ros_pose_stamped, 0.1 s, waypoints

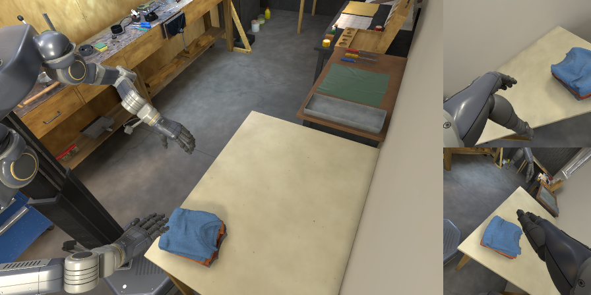R 322 -308 1087, 3 7 -100, 48 87 7, 30, tips 56 104 74, 27 144 97, 4 153 102, -18 145 97, -39 123 85. L 404 78 1088, 12 -6 -99, -89 43 -14, 96, tips 15 12 123, 21 -106 124, 4 -106 125, -13 -107 121, -28 -104 102. Base. Camera 625 -623 1859, -5 66 -75, 99 -4 -10
right_pose: {position: {x: 0.3217, y: -0.3081, z: 1.0871}, orientation: {x: 0.250, y: 0.967, z: 0.036, w: 0.006}}
right_gripper: {position: 0.0297}
right_thumb: {thumb_x: 0.0556, thumb_y: 0.1038, thumb_z: 0.0742}
right_index: {index_x: 0.0271, index_y: 0.1439, index_z: 0.0966}
right_middle: {middle_x: 0.0040, middle_y: 0.1529, middle_z: 0.1020}
right_ring: {ring_x: -0.0178, ring_y: 0.1452, ring_z: 0.0973}
right_little: {little_x: -0.0394, little_y: 0.1225, little_z: 0.0851}
left_pose: {position: {x: 0.4037, y: 0.0782, z: 1.0884}, orientation: {x: -0.532, y: 0.844, z: -0.058, w: 0.037}}
left_gripper: {position: 0.0960}
left_thumb: {thumb_x: 0.0149, thumb_y: 0.0120, thumb_z: 0.1231}
left_index: {index_x: 0.0213, index_y: -0.1058, index_z: 0.1242}
left_middle: {middle_x: 0.0037, middle_y: -0.1065, middle_z: 0.1254}
left_ring: {ring_x: -0.0128, ring_y: -0.1068, ring_z: 0.1213}
left_little: {little_x: -0.0278, little_y: -0.1042, little_z: 0.1020}
base: {forward: 0.0000, left: 0.0000, turn_left: 0.000}

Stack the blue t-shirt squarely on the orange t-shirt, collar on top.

finished: true
